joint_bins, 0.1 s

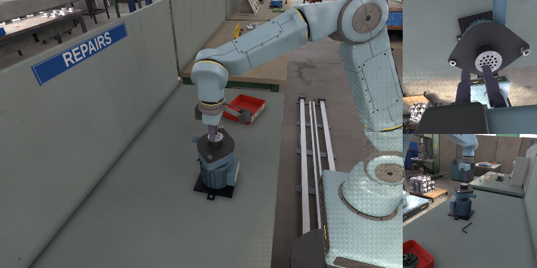R joints 11 23 31 94 -34 78 -1, 540 101 220, 1 1 -100, 2 -100 -1, 20. Torso joints 412. Camera 388 629 648, 26 -75 -61, -96 -29 -6

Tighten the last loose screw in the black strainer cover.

137 127 134 131 127 127 91 72 128
